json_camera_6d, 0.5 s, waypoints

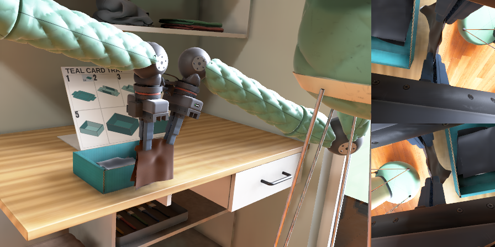R -43 42 957, -32 95 1, -67 -24 70, 3. L -100 53 908, -7 96 26, 67 24 -71, 3. Base. Camera 1221, 7 -97 -25
{"right": {"position": [-0.043, 0.042, 0.957], "rotation": [-0.669, -0.214, -0.712, -0.672, -0.236, 0.702], "gripper": 0.003}, "left": {"position": [-0.100, 0.053, 0.908], "rotation": [0.742, -0.121, 0.659, 0.667, 0.236, -0.707], "gripper": 0.003}, "base": [0.000, 0.000, 0.000]}

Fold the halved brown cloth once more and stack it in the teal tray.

{"right": {"position": [-0.046, 0.050, 0.966], "rotation": [-0.669, -0.215, -0.711, -0.671, -0.238, 0.703], "gripper": 0.000}, "left": {"position": [-0.103, 0.061, 0.916], "rotation": [0.743, -0.118, 0.659, 0.666, 0.238, -0.707], "gripper": 0.001}, "base": [0.000, 0.000, 0.000]}
